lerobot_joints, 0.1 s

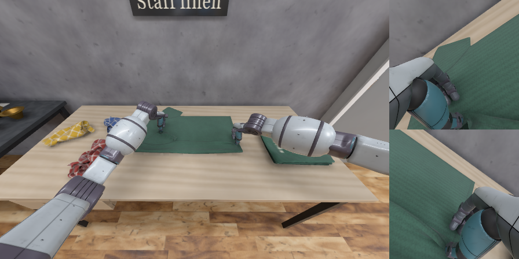R joints 90 54 -88 99 -138 54 -120, 770 -268 826, -3 0 -100, 100 0 -3, 26, tips 21 35 153, 30 81 155, 6 81 154. L joints 63 25 -31 79 25 -71 23, 887 235 828, -3 1 -100, -100 0 3, 26, tips 21 -34 153, 30 -81 155, 6 -81 154. Torso joints 483. Base. Head 0 43. Camera 197 0 1452, 73 0 -68, 0 -100 0
{"right_j1.pos": 89.7, "right_j2.pos": 54.0, "right_j3.pos": -88.0, "right_j4.pos": 99.2, "right_j5.pos": -137.5, "right_j6.pos": 54.3, "right_j7.pos": -119.6, "right_grip.pos": 22, "right_thumb_x.pos": 21.1, "right_thumb_y.pos": 34.7, "right_thumb_z.pos": 153.1, "right_index_x.pos": 29.8, "right_index_y.pos": 81.2, "right_index_z.pos": 154.5, "right_middle_x.pos": 5.8, "right_middle_y.pos": 81.1, "right_middle_z.pos": 154.4, "left_j1.pos": 62.8, "left_j2.pos": 25.3, "left_j3.pos": -30.8, "left_j4.pos": 78.7, "left_j5.pos": 25.2, "left_j6.pos": -71.5, "left_j7.pos": 22.6, "left_grip.pos": 22, "left_thumb_x.pos": 21.0, "left_thumb_y.pos": -34.5, "left_thumb_z.pos": 153.5, "left_index_x.pos": 29.9, "left_index_y.pos": -81.2, "left_index_z.pos": 154.8, "left_middle_x.pos": 5.9, "left_middle_y.pos": -81.1, "left_middle_z.pos": 154.4, "t1.pos": 482.7, "forward.pos": 0.0, "left.pos": 0.0, "turn_left.pos": 0.0, "pan.pos": 0.0, "tilt.pos": 43.0}

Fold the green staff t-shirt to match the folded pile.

{"right_j1.pos": 89.2, "right_j2.pos": 53.4, "right_j3.pos": -87.6, "right_j4.pos": 98.1, "right_j5.pos": -139.8, "right_j6.pos": 52.9, "right_j7.pos": -118.8, "right_grip.pos": 22, "right_thumb_x.pos": 21.2, "right_thumb_y.pos": 35.1, "right_thumb_z.pos": 153.0, "right_index_x.pos": 29.8, "right_index_y.pos": 80.6, "right_index_z.pos": 154.1, "right_middle_x.pos": 5.9, "right_middle_y.pos": 81.2, "right_middle_z.pos": 154.4, "left_j1.pos": 63.4, "left_j2.pos": 24.5, "left_j3.pos": -30.8, "left_j4.pos": 77.0, "left_j5.pos": 24.0, "left_j6.pos": -68.6, "left_j7.pos": 22.5, "left_grip.pos": 22, "left_thumb_x.pos": 21.2, "left_thumb_y.pos": -34.4, "left_thumb_z.pos": 153.5, "left_index_x.pos": 29.9, "left_index_y.pos": -80.5, "left_index_z.pos": 154.7, "left_middle_x.pos": 5.9, "left_middle_y.pos": -80.6, "left_middle_z.pos": 154.4, "t1.pos": 482.7, "forward.pos": -0.1, "left.pos": 0.1, "turn_left.pos": 0.0, "pan.pos": 0.0, "tilt.pos": 42.9}
